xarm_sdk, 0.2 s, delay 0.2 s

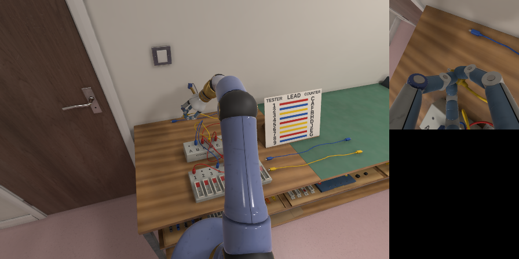R 703 -8 948, 32 51 -80, 1 -84 -54, 1, tips 0 -2 141, 11 3 144, -12 2 145. Base. Head -15 44. Camera 19 130 1509, 70 -19 -69, -26 -97 0
arm.set_servo_cartesian([703.1, -8.2, 948.1, -145.9, -16.2, -9.9])
arm.set_gripper_position(8)
arm.move_thumb(0.0, -2.5, 141.0)
arm.move_index(11.0, 2.5, 144.4)
arm.move_middle(-12.1, 2.3, 144.7)
base.move(0.0, 0.0, 0.0)
head.move(-15.1, 43.9)

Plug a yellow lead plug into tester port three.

arm.set_servo_cartesian([658.1, -16.7, 1001.0, -159.4, -24.0, 16.6])
arm.set_gripper_position(79)
arm.move_thumb(0.0, 7.4, 134.9)
arm.move_index(-16.4, -8.1, 124.5)
arm.move_middle(15.9, -7.7, 123.7)
base.move(-0.1, 0.0, 0.0)
